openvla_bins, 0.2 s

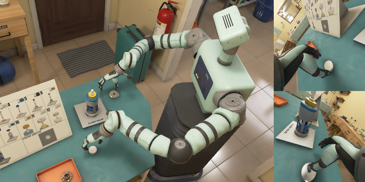R -152 -12 1336, -11 81 57, -99 -3 -16, 68, tips 12 -1 104, 18 80 105, 4 80 105. L -201 247 1131, -15 63 76, 89 -25 38, 52, tips 13 -7 104, 17 -71 106, 4 -71 105. Base. Camera 1105, 15 -63 -76

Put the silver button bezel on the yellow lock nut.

137 131 138 153 129 135 216 128 128 128 128 128 128 128 128 128 128 133 132 129 127 127 163 128 128 128 128 128 128 128 128 128 128 128 128
